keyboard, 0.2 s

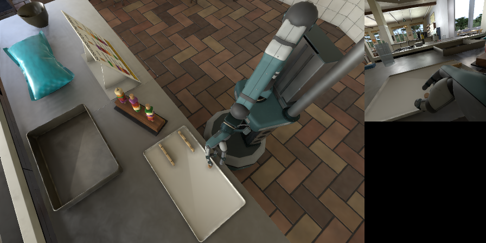R 134 752 178, 9 62 -78, -99 0 -11, 16, tips 15 25 125, 15 68 125, 6 43 74. Camera 810, -1 90 44, 100 1 0

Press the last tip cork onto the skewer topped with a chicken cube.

> a11 f12 s1 e1 x1
